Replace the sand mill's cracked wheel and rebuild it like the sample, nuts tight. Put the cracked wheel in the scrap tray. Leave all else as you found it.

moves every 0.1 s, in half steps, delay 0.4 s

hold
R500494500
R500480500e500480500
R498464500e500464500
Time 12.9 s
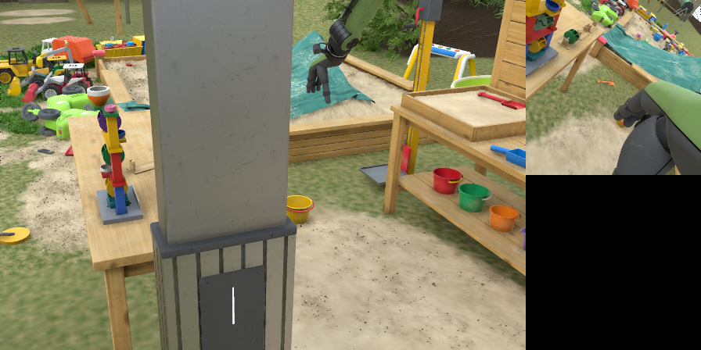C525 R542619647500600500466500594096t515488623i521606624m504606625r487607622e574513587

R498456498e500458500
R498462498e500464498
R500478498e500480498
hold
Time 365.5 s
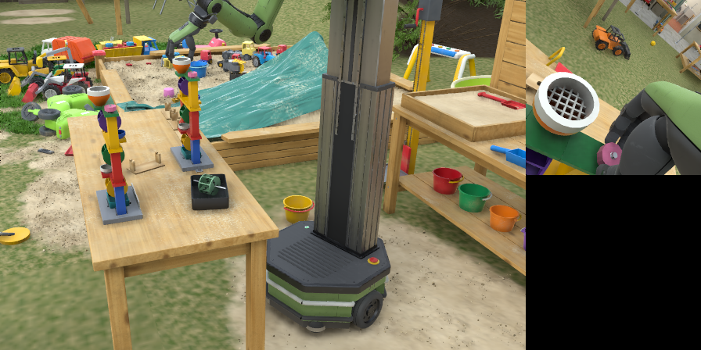C525 R432614721499600508402501480021t516528623i520564624m504564623r487566622e497595777

R494500501496506499500r500499500
R494498501492514500500
R494498501488520500500
R493500503486524499500
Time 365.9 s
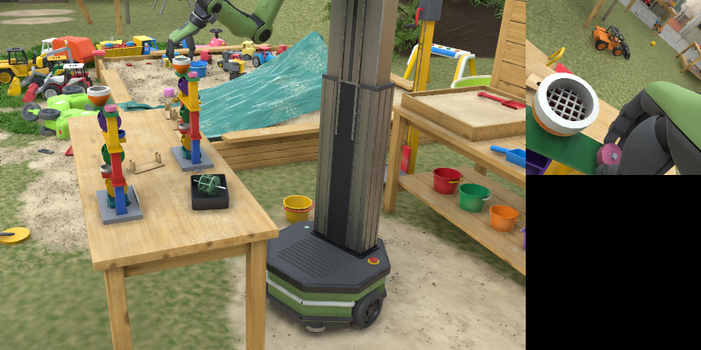C525 R432614721499600508402501480020t516527624i521563624m504563624r487562622e497595777

R495500503484526499500
R495498505482526500500
R495498505481526502500
R495500505481526502500t507529489
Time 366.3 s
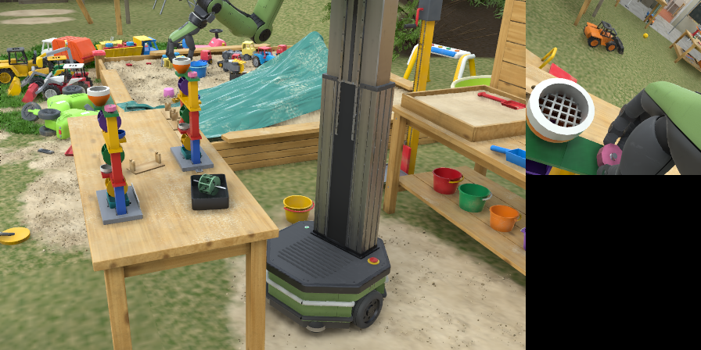C525 R432614721500600501400501493020t514527624i521562624m504563624r487561622e497595778

R495500505484522501500
R495500505487518502500t510529489m501493497
R495500505491510502500
hold
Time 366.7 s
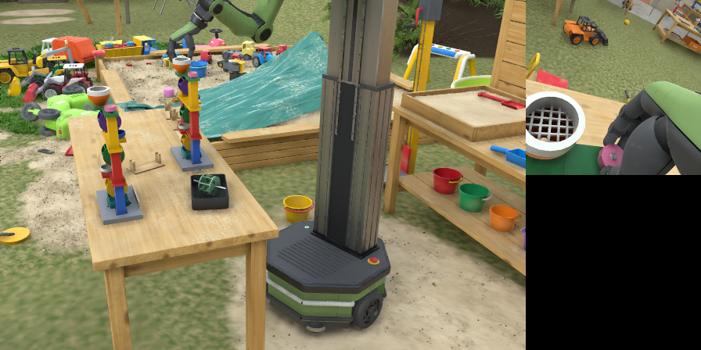C525 R432614721499599488401500510020t511528624i522561624m504564624r487561622e498594780

Rt512529489
R495498503500502500500
hold
hold
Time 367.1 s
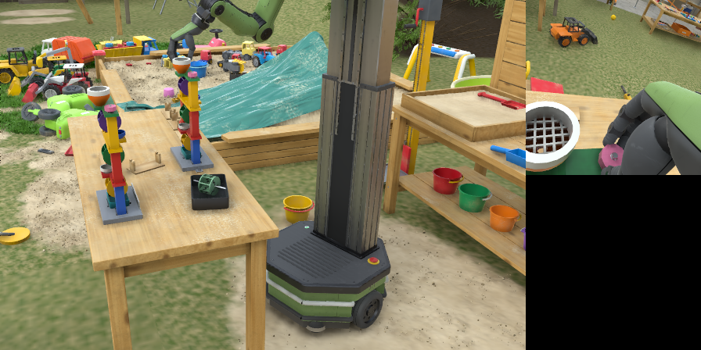C525 R432614721497598482402500518020t510528623i522561624m505565624r487561622e499594782

R498500502500500500500t512529489
hold
hold
R498500502
R500500500500500500500
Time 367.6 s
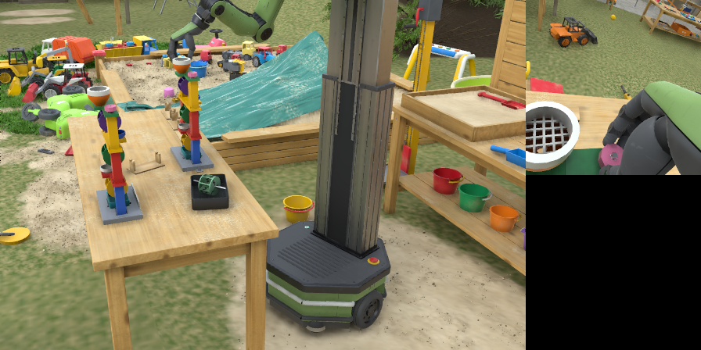C525 R432614721497598482402500518020t512528624i522561624m505565624r487561622e499594782

hold
R498500502
hold
R500500500500500500500
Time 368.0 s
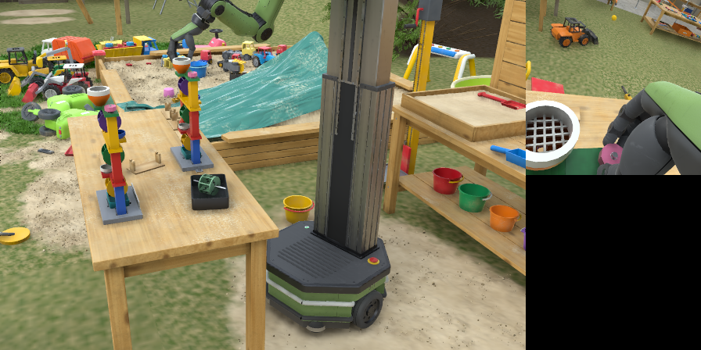C525 R432614721497598482401500517020t515528624i522561624m505565624r487561622e499594782

hold
Ri498487495m500491497
hold
hold
Rt505515496i499492498m500495499
